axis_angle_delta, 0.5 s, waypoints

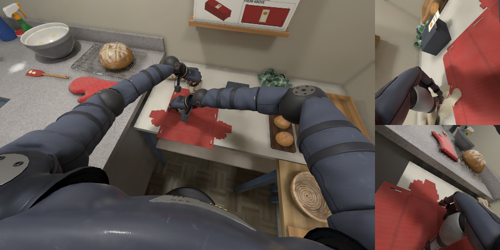R 515 166 26, 4 8 -100, 30 95 8, 70, tips 15 -13 123, 16 101 125, 6 43 75, -10 40 66, -22 39 60. L 713 123 55, 37 10 -92, -30 95 -2, 0, tips 15 -41 123, 17 -53 125, 6 -44 68, -10 -41 61, -21 -40 55. Base. Camera 116 16 636, 49 12 -86, 23 -97 0

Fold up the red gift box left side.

right position: -0.3 0.1 -1.7; rotation: 0.88 -0.28 0.38 0.1; gripper: 7.0; thumb: 0.0 0.1 0.0; index: 0.0 0.4 -0.2; middle: 0.0 0.0 0.0; ring: 0.0 0.0 0.0; little: 0.0 0.0 0.0
left position: 0.0 0.0 0.0; rotation: 0.69 -0.47 -0.55 0.1; thumb: 0.1 -0.4 0.0; index: 0.1 0.3 -0.1; middle: 0.0 0.0 0.0; ring: 0.0 0.0 0.0; little: 0.0 0.0 0.0
base: 0.0 0.0 0.0
